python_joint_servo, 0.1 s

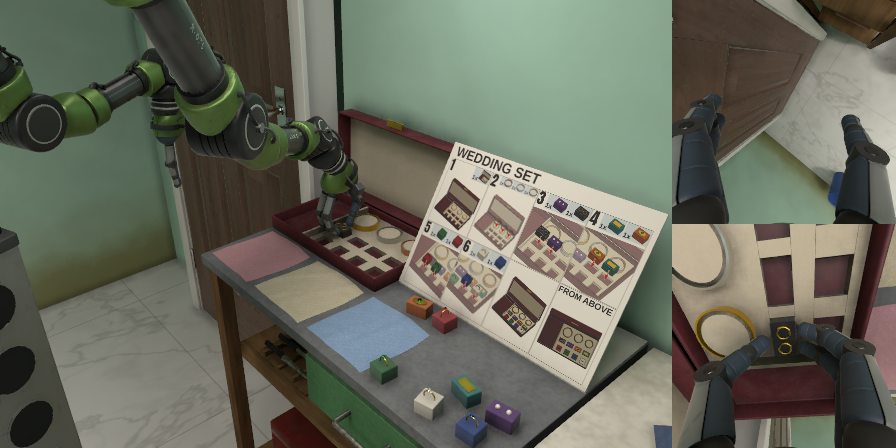R joints -10 25 48 -31 -42 -130, 648 -155 840, 0 0 -100, -93 37 0, 31, tips 0 -25 145, 12 24 146, -12 24 147. L joints 0 14 85 0 -110 0, 597 221 955, 48 0 -88, -88 0 -48, 126, tips 0 75 145, 12 -74 147, -12 -74 147. Torso joints 784. Camera -424 -798 1514, 75 46 -47, 51 -86 -4
right.servo_j([-0.182, 0.432, 0.841, -0.543, -0.724, -2.274])
right.gripper.move(0.031)
right.move_thumb(0.000, -0.025, 0.145)
right.move_index(0.012, 0.024, 0.146)
right.move_middle(-0.012, 0.024, 0.147)
left.servo_j([0.000, 0.237, 1.490, 0.000, -1.924, -0.001])
left.gripper.move(0.126)
left.move_thumb(0.000, 0.075, 0.145)
left.move_index(0.012, -0.074, 0.147)
left.move_middle(-0.012, -0.074, 0.147)
torso.move(0.784)

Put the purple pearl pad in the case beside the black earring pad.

right.servo_j([-0.182, 0.396, 0.960, -0.499, -0.796, -2.335])
right.move_index(0.012, 0.023, 0.146)
right.move_middle(-0.012, 0.023, 0.146)
